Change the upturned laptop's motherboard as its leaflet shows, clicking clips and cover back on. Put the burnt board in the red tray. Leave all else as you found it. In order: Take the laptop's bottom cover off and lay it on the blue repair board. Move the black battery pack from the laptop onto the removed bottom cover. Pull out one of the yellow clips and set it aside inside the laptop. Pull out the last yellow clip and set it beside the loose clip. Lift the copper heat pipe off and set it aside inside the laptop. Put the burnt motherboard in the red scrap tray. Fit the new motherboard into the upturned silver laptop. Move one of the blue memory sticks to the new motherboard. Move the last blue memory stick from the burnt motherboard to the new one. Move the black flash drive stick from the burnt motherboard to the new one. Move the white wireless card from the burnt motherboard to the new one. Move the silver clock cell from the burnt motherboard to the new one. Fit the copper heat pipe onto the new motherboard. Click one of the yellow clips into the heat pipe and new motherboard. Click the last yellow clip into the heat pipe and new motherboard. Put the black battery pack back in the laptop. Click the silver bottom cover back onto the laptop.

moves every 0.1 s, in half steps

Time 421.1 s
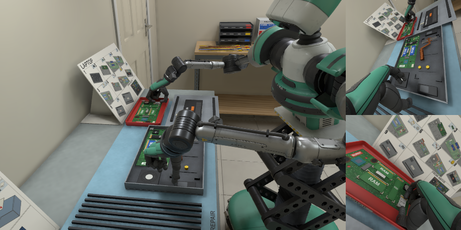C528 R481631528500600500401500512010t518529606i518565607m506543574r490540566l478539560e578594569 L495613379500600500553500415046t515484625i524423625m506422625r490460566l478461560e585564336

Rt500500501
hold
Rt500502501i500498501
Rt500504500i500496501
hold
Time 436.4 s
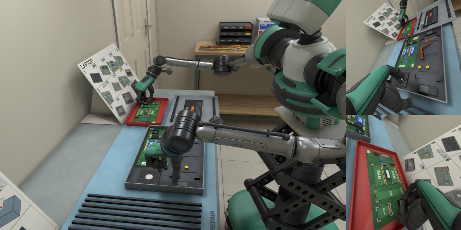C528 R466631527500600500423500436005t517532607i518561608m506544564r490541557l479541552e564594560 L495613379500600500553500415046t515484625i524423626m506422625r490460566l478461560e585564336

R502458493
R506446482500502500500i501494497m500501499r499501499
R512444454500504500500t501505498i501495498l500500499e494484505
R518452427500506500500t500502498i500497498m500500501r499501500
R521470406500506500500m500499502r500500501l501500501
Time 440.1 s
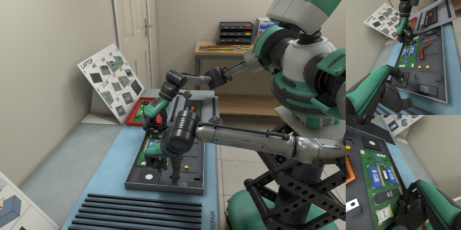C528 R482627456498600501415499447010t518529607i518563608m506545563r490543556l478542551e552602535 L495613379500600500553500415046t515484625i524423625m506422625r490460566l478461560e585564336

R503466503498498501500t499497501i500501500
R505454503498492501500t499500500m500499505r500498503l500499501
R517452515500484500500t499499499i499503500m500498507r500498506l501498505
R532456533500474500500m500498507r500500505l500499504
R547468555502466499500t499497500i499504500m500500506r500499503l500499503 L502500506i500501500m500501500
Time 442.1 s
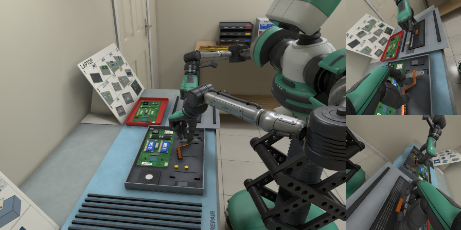C528 R522622501500600500485500401028t516516607i516577608m506543574r490540566l478539560e586582578 L510617429498600496545497411020t515471624i524436625m506434625r490460566l479461560e573563344

L507514518500502500500t501500500i500501500m501500500
L503508507t501495499i500502499m500502499r500500499l500500499
Lt500499500i500501500m500502500r500500499l501500500
Lt500497500i500502500m500502500l501500500
R501500502 Lt500494498i499503499m500503499r500500498l500500498
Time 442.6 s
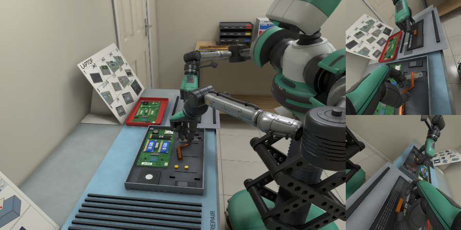C528 R522622501500600500485500401028t516516607i516577608m506543574r490540566l478539560e586582578 L510619431498600496544497410015t516468624i524438625m506437625r490460566l479461559e572563345

Lt499500500i500499500m500501500r500500501l500500501
Lr500500501l500500501
L498504501
L497512505500500503500t500502501
L497520505
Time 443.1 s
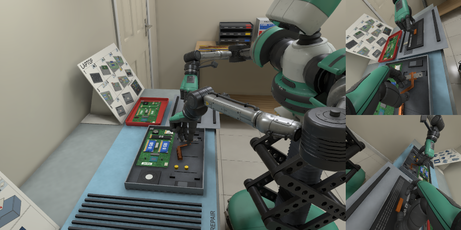C528 R522622501500600500485500401028t516516607i516577608m506543574r490540566l478539560e587582578 L510620431497600496544497410015t515468624i524438625m506438625r490460566l479461560e571564345

L497522505498500504500
L497520503
L498518501
L500512500
hold
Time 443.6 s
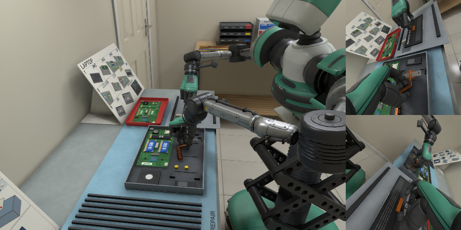C528 R522622501500600500485500401028t516516607i516577608m506543574r490540566l478539560e587582578 L509625432496600495544497410015t515469625i524438625m506438625r490460566l479461560e571566346

hold
Lt500494500i500504501m500504501
hold
Lt500494500i500505500m500505500
Lt500495500i500507500m500506500
L500502500t500500499i500507499m500501499
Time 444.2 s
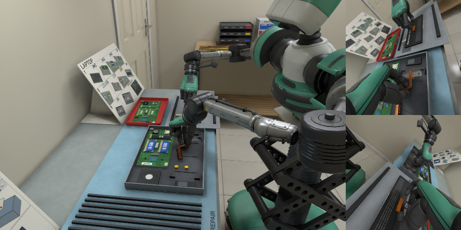C528 R522622501500600500485500401028t516516607i516577608m506543574r490540566l478539560e587582578 L509624432495600495544498410006t515464625i524443626m507443626r490460566l479461560e571566346

Lt500496499i500502499m500502499
Lt501490497i499503498m499503498r500500498l500500498
Lt502484495i498503498m499505498r500500497
Li498505498m499506497l501500497
Li499506498m500507497r500500497l501499497
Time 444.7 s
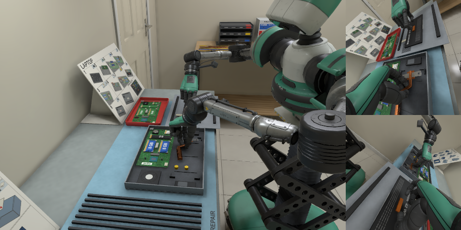C528 R522622501500600500485500401028t516516607i516577608m506543574r490540566l478539560e587582578 L509625432496600495544498410004t515462624i523443626m506443625r490460564l479461557e571566346

Li499507498r500500497
Lr500500497l501500498
Lr500500497l500500498
L502494499
L500480500t501486495r500499497l500500498
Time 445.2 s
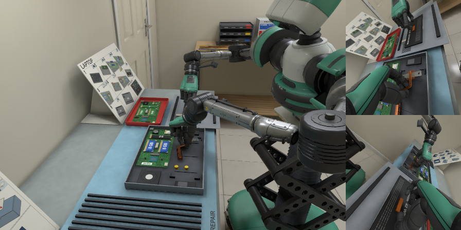C528 R522622501500600500485500401028t516516607i516577608m506543574r490540566l478539560e587582578 L509624431496600495544497410004t515462624i524443626m506443625r490460559l479460554e571566346

L492468493
L479466484500502500500r500499498l500499498
L457474465502508499500
L432482444502514499500
L416490431503516497500r499499499l500499499e484504515
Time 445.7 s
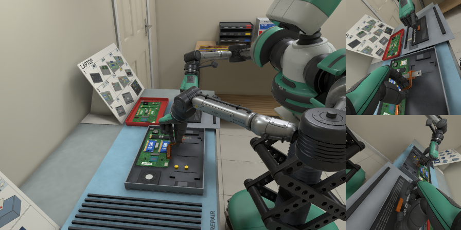C528 R522622501500600500485500401028t516516607i516577608m506543574r490540566l478539560e587582578 L499618423496600496539498408004t515462624i524443626m507443625r490459557l478459552e570565346

L410496426503516497500e478506523
L411498428503516500500e470508532
L416500431503516500500r500498499
L429502441501512502500
L450506458
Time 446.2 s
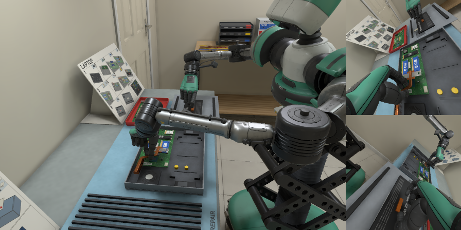C528 R522622501500600500485500401028t516516607i516577608m506543574r490540566l478539560e587582578 L479618406497600499527500404004t515462624i524443626m507443625r490457556l478459551e563567355

L471506477498502501500
hold
hold
hold
L499508496498498504500
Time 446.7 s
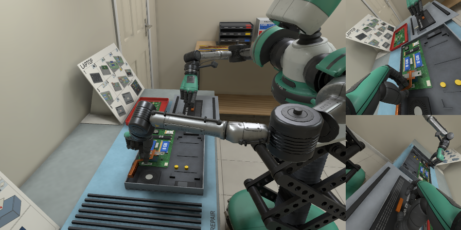C528 R522622501500600500485500401028t516516607i516577608m506543574r490540566l478539560e587582578 L476619404496600498527499404004t515462624i524443626m507443625r490457556l478459551e561568357

L499516493497498505500
L499520493497498505500
L499516496
L500514500
L500512500
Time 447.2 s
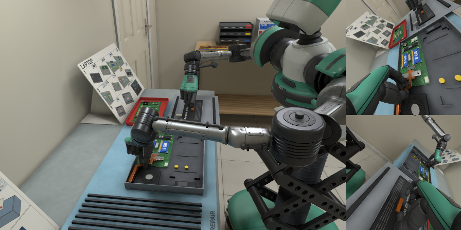C528 R522622501500600500485500401028t516516607i516577608m506543574r490540566l478539560e587582578 L476623403493600496528498404004t515462624i524443626m507443625r490457556l478459551e562570356

L500508500
hold
hold
L500494497
L500484497
L500476500
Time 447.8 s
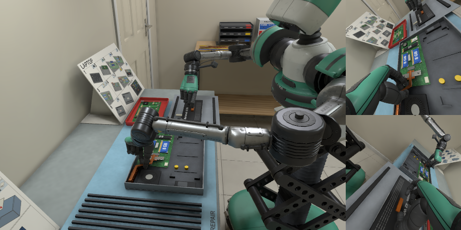C528 R522622501500600500485500401028t516516607i516577608m506543574r490540566l478539560e587582578 L476623403494600496528498404004t515462624i524443626m507442626r490457556l478459551e562570356

L500474500t502488496m499509496
L500482500
hold
hold
hold
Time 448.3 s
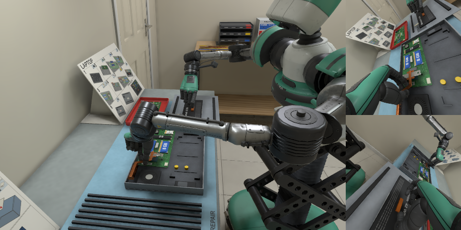C528 R522622501500600500485500401028t516516607i516577608m506543574r490540566l478539560e587582578 L476620403493600496528498404004t515462624i524443626m506443626r490457556l478459551e562568356

L504506502501502502500
L504512502504504502500
L504516502504504502500
L501514502e502502499
L501514502
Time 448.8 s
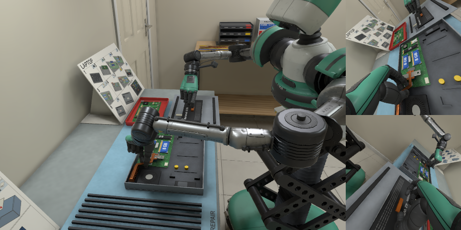C528 R522622501500600500485500401028t516516607i516577608m506543574r490540566l478539560e587582578 L477623403492600499526501403004t515462624i524443626m506443626r490457556l478459551e562570355

L500510500
hold
L500502500
hold
hold
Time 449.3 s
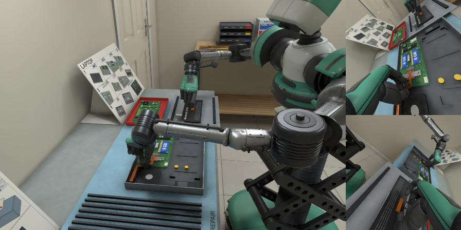C528 R522622501500600500485500401028t516516607i516577608m506543574r490540566l478539560e587582578 L476624403492600499526501403004t515463625i524443626m506444625r490457556l478459551e562570356

Lt500490497i499505498m500505497
Lt500497499i500502499m500502499
Lt500501500i500499500m500499500
Lt500501500i500498500m500499500
Lt500502500i500498500m500498500
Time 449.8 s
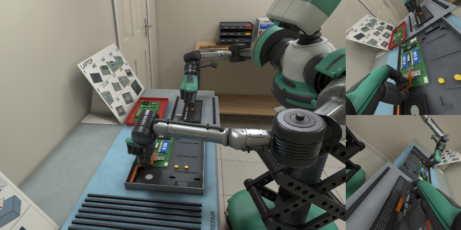C528 R522622501500600500485500401028t516516607i516577608m506543574r490540566l478539560e587582578 L476624403492600499526501403006t515464625i524442626m506442626r490457556l478459551e562570356

Lt500503500i500497500m500497500
Lt500506500i500494500m500495500r500501501l500501501
Lt500507500m500497500r500500503l501502503
Lr500501505l501502505
Lt500507501i500499500r500503505l500500504
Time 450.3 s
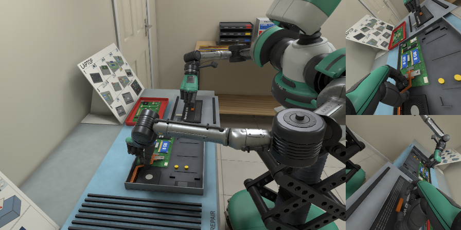C528 R522622501500600500485500401028t516516607i516577608m506543574r490540566l478539560e587582578 L476624404492600499526501403013t515466623i524436626m506438626r490457559l479460554e562570356

Li500501500r500502505l500500503
L500490497t499507502r500500503
L500478497r500499503l500500502
L500470497505498496500t499506501i500501500r500500502
L499468498507498492500t500499500l500500502
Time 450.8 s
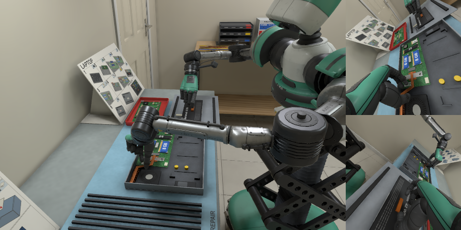C528 R522622501500600500485500401028t516516607i516577608m506543574r490540566l478539560e587582578 L476621403493600499526501404019t515473625i524437626m506438626r490459564l478460558e562569355

L499474498507498489500t500496499r500501501
L497480500505498491500l501500501
L499490498r500500501
Ll501501501
hold
hold
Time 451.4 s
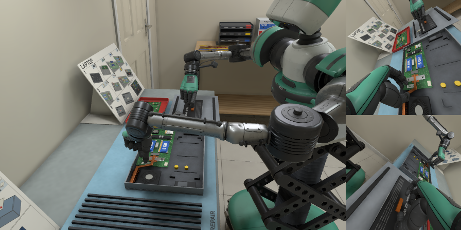C528 R522622501500600500485500401028t516516607i516577608m506543574r490540566l478539560e587582578 L476617403499600503528503404015t515469624i524438626m506438626r490460566l479461560e560568357

Lt500501501i500498501
Lt500510502i499487502m499507494
Lt500525502i496472502m499519476
Lt500536499i493463498m500518460
Lt501534497i494469496m501510462
Li495483496m501500474
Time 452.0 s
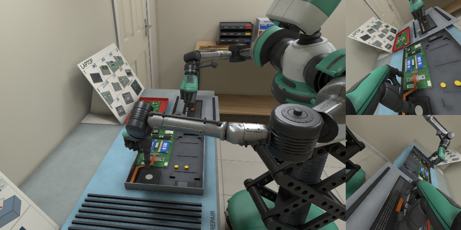C528 R522622501500600500485500401028t516516607i516577608m506543574r490540566l478539560e587582578 L476617403499600503528503404058t515502625i518401626m506457588r490460566l479461560e560568357

Lt500510498m500499487
hold
hold
L503498500t500499500
L506500501t500498501i499502501
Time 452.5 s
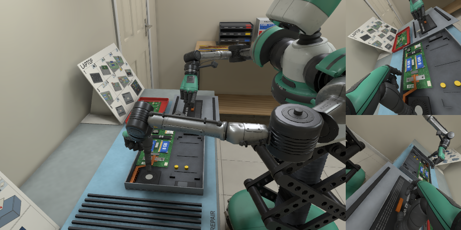C528 R522622501500600500485500401028t516516607i516577608m506543574r490540566l478539560e587582578 L477617403499600503528503404070t515511623i516395624m506456575r490460566l479461560e560568357

L510500500500498500500
L514502499t500496501
L517502499t500495501i500501500
L518502501t500491502i500505501m500500498r500500499l500500499
L517502499500498500500t500496500i500503500m500500499r500501500l500499500
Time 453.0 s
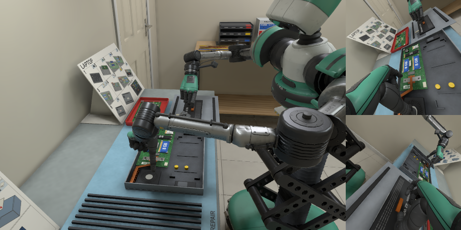C528 R522622501500600500485500401028t516516607i516577608m506543574r490540566l478539560e587582578 L480617403499600503528503404058t515504625i515404627m506456574r490460566l479461559e563568354

L517502499t500497501r500500499l500500499
L517502499499498498500t500501499i500494498m500500501r500500501l500500501
L518502501t500497499i500499498e514492486
L518502501t500498499i500502498
L517500499500498500500t500496500i500505499
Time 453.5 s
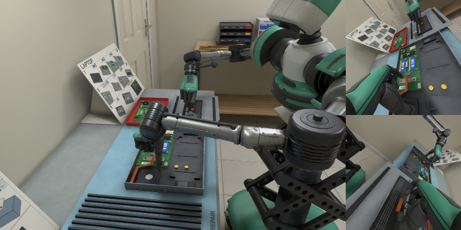C528 R522622501500600500485500401028t516516607i516577608m506543574r490540566l478539560e587582578 L485618403499600502530503405053t515501624i515407626m506456574r490460567l479461560e567568350

L517502499t500495499i500502499l500500499
L514502499t500495498i500505495
L516502500t500495496
L514502499499498498500t500496499i500503501r500500499
L514502499t500493499i500505502m500500498r500500498l501500499
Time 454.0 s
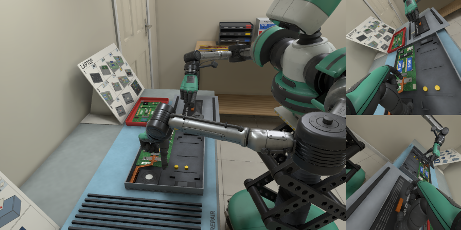C528 R522622501500600500485500401028t516516607i516577608m506543574r490540566l478539560e587582578 L488618403500600502531502405044t515493622i515412623m506456574r490460566l478461559e570568347

L513502500t500499497i500504492m501500500r500500499l501500500
L514502502498498501500t499498494i500502492
L513502500t500498490i500500492m500500501r500500501l500500501
L513500500i500502492
L513502500t500496492i500504492
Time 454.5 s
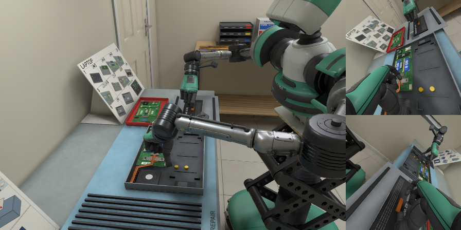C528 R522622501500600500485500401028t516516607i516577608m506543574r490540566l478539560e587582578 L492619403499600501532501405035t516488612i515419612m506456574r490460566l479461560e572568345

L513502500t501495494i501504494
L512502498499498498500i501505497
L510502500t501496497i501505499
L510502500t500496499i500505500
L510502500500498500500t500495499i500505500
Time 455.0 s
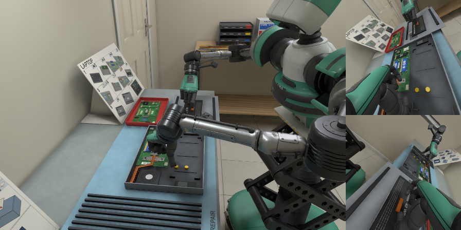C528 R522622501500600500485500401028t516516607i516577608m506543574r490540566l478539560e587582578 L494620403500600500533501406025t516481606i516426608m506456574r490460566l479461560e574568343

L513502500i500505500
L517506499t501497500i501505500
L524510501t501495500i501505500
L523512500500498500500i500501500
L520512499t500499499i500503499m500500499r500500499l500500499
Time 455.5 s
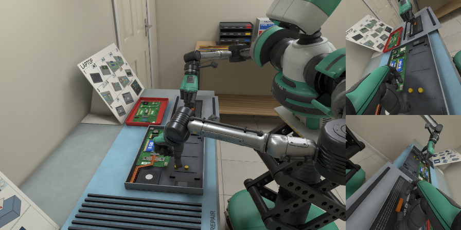C528 R522622501500600500485500401028t516516607i516577608m506543574r490540566l478539560e587582578 L499622403499600500534501406015t517475606i517432608m506456574r490460566l479461560e578568341

L510510500t500501500i500502500m500500501r499500500l501500500
L504506499t500498500i500503500m500500501l501500500
L500502500499500498500m500500501l500500501
Lt500496500
Lt500499500i500501500r501500500
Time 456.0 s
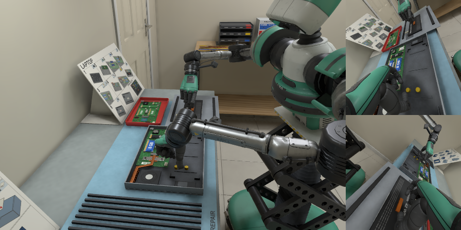C528 R522622501500600500485500401028t516516607i516577608m506543574r490540566l478539560e587582578 L500623403500600500535500406011t517472606i517435608m506457575r490460566l478461560e578569340

Lt501498499i501504499m500500498r501500498l500500499
L501502502t500501500i500501500m500500499r501500500l501500500
L500510500t500498499i500503499r500500499l501500499
L500520500t500499501i499499501m500500501r500500501l501500500
L500524500e500502500
L500522500
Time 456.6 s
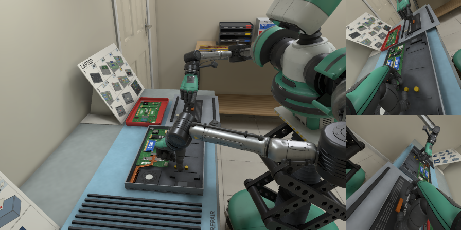C528 R522622501500600500485500401028t516516607i516577608m506543574r490540566l478539560e587582578 L500626403500600500535500406009t517471606i518436608m506457574r490460566l479461559e578570340

L500518500i500499500
L502516499
hold
hold
Lt500497500i500503500
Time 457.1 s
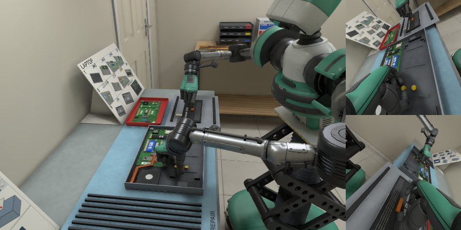C528 R522622501500600500485500401028t516516607i516577608m506543574r490540566l478539560e587582578 L500629403500600500535500406009t517470606i518435608m506457574r490460566l479461559e578570341

Lt500495500i500505500
hold
Li501505500
Li501505500
Li501505500
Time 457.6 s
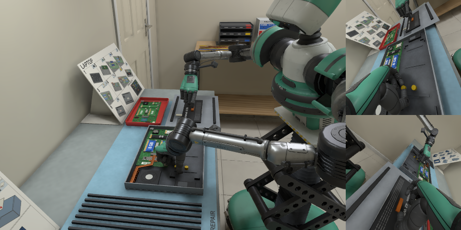C528 R522622501500600500485500401028t516516607i516577608m506543574r490540566l478539560e587582578 L500629403500600500535500406001t517466606i519442609m506457574r490460566l479461559e578570341

Lt500502500i500501499
Lt500499499i500502498m500500499r500500499l500500499
Lt501496498i501504497m500500497r500500497l500500497
Li501505497
Lt501494498i501506498m500500497r500500497
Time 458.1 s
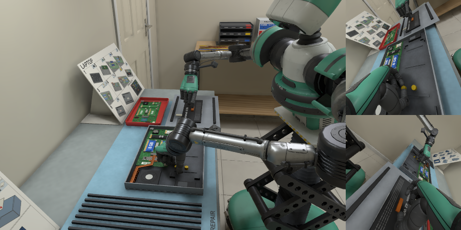C528 R522622501500600500485500401028t516516607i516577608m506543574r490540566l478539560e587582578 L500629403500600500535500406001t518466605i519443607m506457571r491460563l479461557e578570341

Lm500500497r500500497l501499497
Lm500500497
Li501506497m500500497r500500497
Lm500500497r499500497l500500498
L500500500
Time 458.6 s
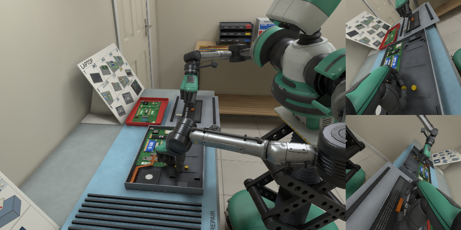C528 R522622501500600500485500401028t516516607i516577608m506543574r490540566l478539560e587582578 L500629403500600500535500406000t518465606i519443608m506457567r490460559l479460553e578570341

L500490500m500500497r500499498l500500498
L498478501
L488466510
L475464523m500499498r499499499l500499499
L456474538
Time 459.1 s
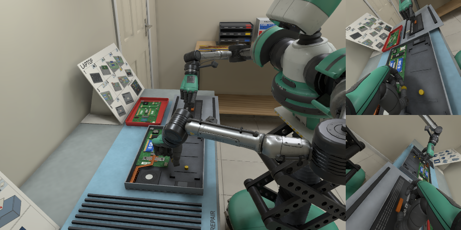C528 R522622501500600500485500401028t516516607i516577608m506543574r490540566l478539560e587582578 L498624405500600500535500406001t518465606i519443608m506456564r490459558l479460552e576569342

L447490546
L456504538m500499499r500499499l500499499
L473510524
L489508509
R502498499 L497502503
